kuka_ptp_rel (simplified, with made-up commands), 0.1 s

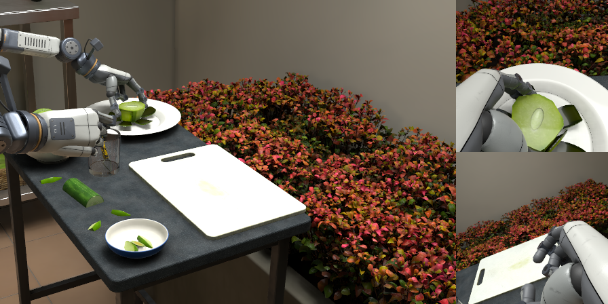R joints 118 54 -125 122 134 1 28, 417 16 253, -15 86 -49, 95 26 15, 16, tips 17 25 106, 17 69 107, 6 43 74, -10 41 67, -21 39 59. L joints 113 123 -122 77 108 -31 13, 275 632 45, 48 -28 -83, -50 -87 0, 72, tips 15 -4 124, 24 -91 125, 6 -91 125, -10 -43 56, -22 -42 51. Torso joints 468. Camera 863 -1000 722, -17 89 -42, 98 21 5

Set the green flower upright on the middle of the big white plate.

R: PTP_REL {A1 0.00, A2 -0.13, A3 -0.02, A4 -0.07, A5 0.03, A6 0.03, A7 0.03}
R: GRIP(16.7)
L: PTP_REL {A1 0.49, A2 -0.14, A3 -0.72, A4 -0.38, A5 0.21, A6 0.27, A7 -0.19}
L: GRIP(56.7)
